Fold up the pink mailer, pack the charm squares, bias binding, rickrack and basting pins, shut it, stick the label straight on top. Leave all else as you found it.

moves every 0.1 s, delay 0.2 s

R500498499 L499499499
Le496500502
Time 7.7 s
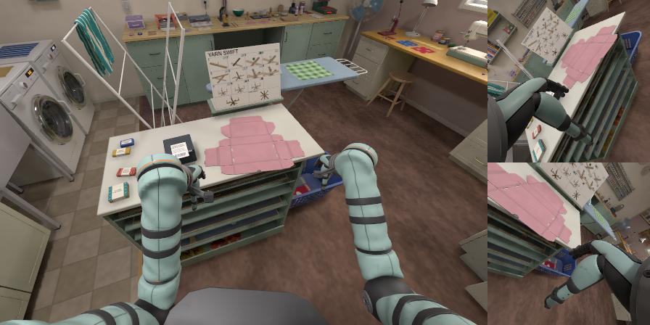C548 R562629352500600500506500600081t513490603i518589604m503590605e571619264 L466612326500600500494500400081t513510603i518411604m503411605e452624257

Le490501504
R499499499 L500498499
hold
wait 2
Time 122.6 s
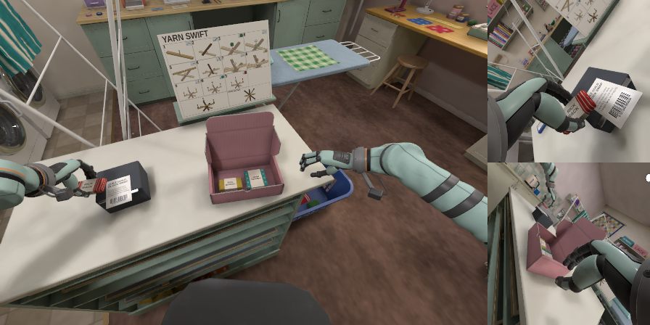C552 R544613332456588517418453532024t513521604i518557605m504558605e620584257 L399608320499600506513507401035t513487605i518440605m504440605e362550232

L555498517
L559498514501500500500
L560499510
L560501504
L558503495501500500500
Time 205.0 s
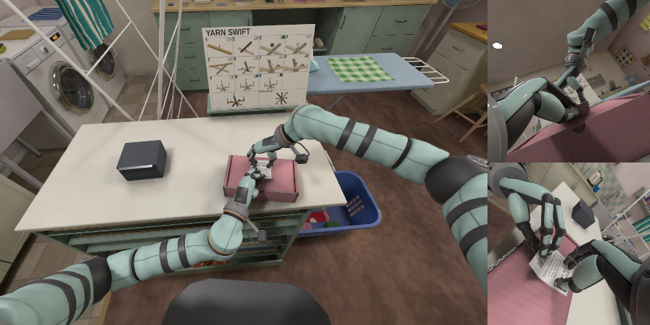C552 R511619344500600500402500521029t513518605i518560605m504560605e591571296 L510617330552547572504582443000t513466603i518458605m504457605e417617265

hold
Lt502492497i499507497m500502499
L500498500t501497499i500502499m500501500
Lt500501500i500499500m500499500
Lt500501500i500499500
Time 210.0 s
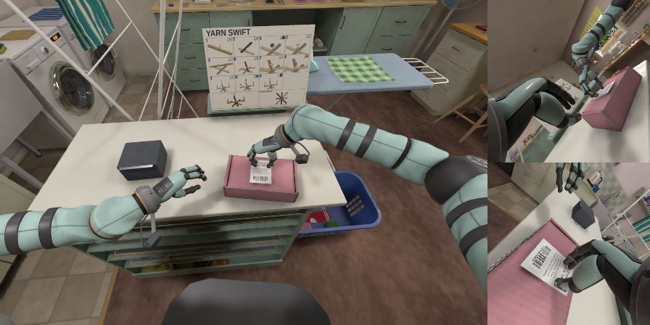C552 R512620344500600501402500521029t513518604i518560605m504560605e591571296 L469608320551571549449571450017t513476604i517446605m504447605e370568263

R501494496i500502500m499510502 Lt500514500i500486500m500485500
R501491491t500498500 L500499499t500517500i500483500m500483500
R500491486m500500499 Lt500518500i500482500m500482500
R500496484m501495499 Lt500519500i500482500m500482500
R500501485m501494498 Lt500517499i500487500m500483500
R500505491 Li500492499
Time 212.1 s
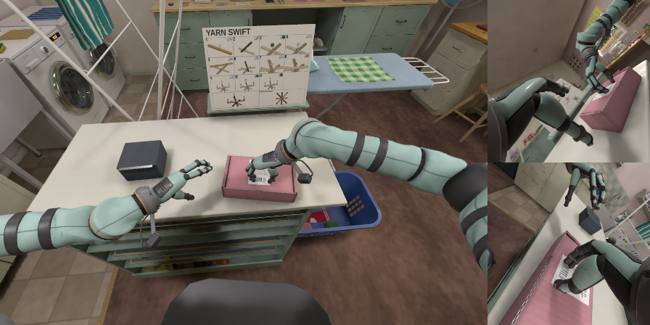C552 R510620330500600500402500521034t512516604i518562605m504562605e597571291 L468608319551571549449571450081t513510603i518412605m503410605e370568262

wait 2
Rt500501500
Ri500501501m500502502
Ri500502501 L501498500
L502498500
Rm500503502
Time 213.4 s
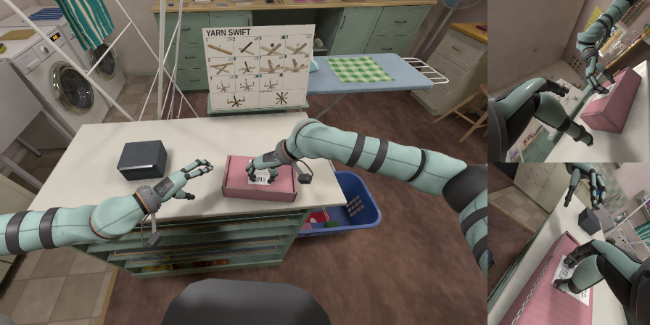C552 R510620330499600501402499521034t513516605i518563606m503562605e597572292 L469608320551571549449571450081t513510603i518412605m503410605e370568263

R539476491501506505500i500505499m500505498
R548479489502507506500t500496499i500499500
R551480490502507506500m500497500
R551481491502507506500
R550482491502508506500
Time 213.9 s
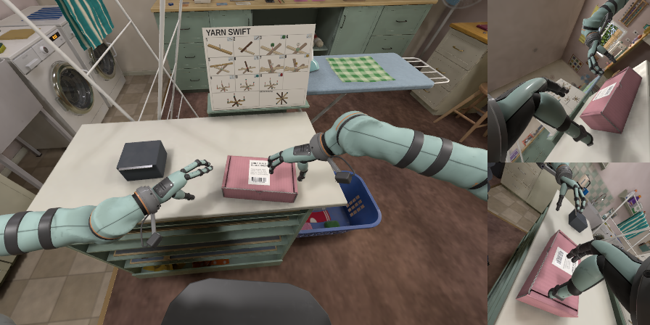C552 R529608327492600504405491531066t513501605i518578605m503580605e613564280 L469607319551571549449571450081t513510603i518412605m503410605e370568262

R549482490502508506500
R546483491501507506500
R529489494501504504500
hold
hold
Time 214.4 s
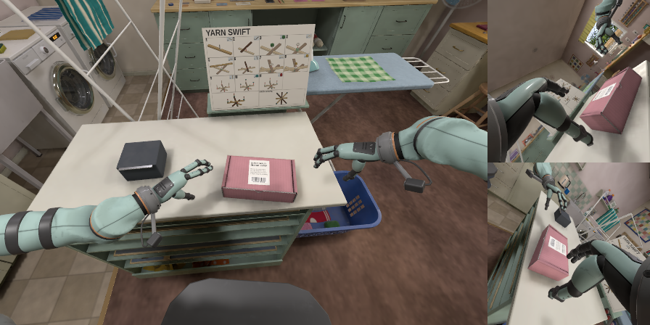C552 R553599323482598509411480542065t513501604i518578605m503578605e629554256 L469608320551571549449571450081t513510603i518412605m503410605e370568262

hold
hold
hold
hold
hold
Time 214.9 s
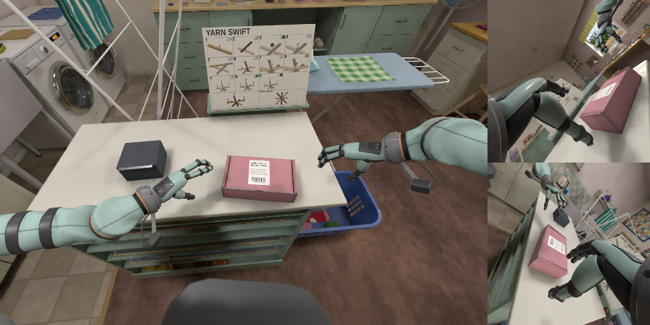C552 R555599322481598509412479543065t513501604i518578605m503578605e630553253 L469608320551571549449571450081t513510603i518412605m503410605e370568262

hold
hold
hold
R500498499
hold
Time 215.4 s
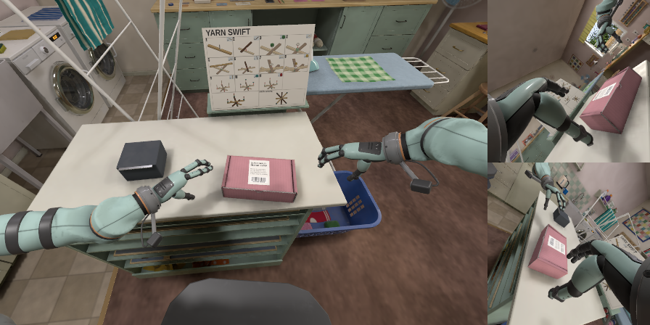C552 R555599322481598509412479543065t513501604i518578605m503578605e629553253 L469608320551571549449571450081t513510603i518412605m503410605e370568262

hold
hold
hold
hold
hold
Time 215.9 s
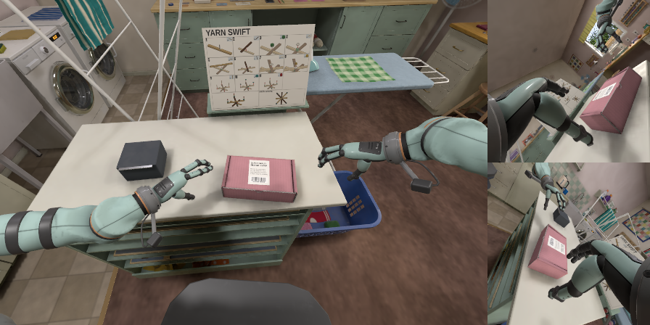C552 R555598322481598509412479543065t513501604i518578605m503578605e629553253 L469608320551571549449571450081t513510603i518412605m503410605e370568262

done
